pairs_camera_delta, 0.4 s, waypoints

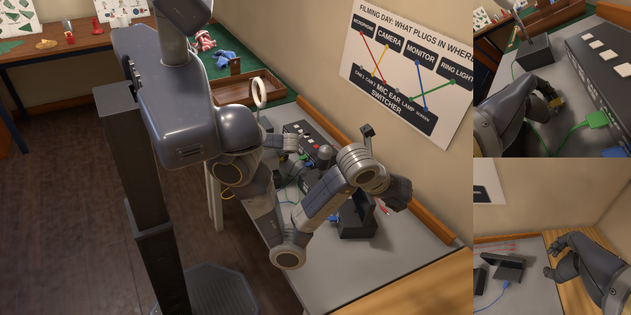R 377 95 860, 9 39 92, 98 11 -14, 29, tips 15 25 124, 23 69 126, 6 69 125, -10 40 66, -21 39 60. L 204 1 1490, 25 61 75, 51 57 -64, 14, tips 15 -32 124, 24 -61 125, 6 -61 124, -10 -40 64, -21 -39 57. Base. Camera 1011, -1 -75 -67

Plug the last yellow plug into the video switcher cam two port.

R: position x=+0 y=+0 z=+0 thumb thumb_x=+0 thumb_y=+0 thumb_z=+0 little little_x=+0 little_y=+0 little_z=+0 | L: position x=+0 y=+1 z=+0 rotation rx=-0.2 ry=+0.1 rz=-0.1 grip=-14 thumb thumb_x=+5 thumb_y=-37 thumb_z=-19 index index_x=-4 index_y=+21 index_z=-9 middle middle_x=-1 middle_y=+18 middle_z=-8 ring ring_x=+0 ring_y=+0 ring_z=-4 little little_x=+1 little_y=-1 little_z=-3 | base forward=+0 left=+0 turn_left=+0.0
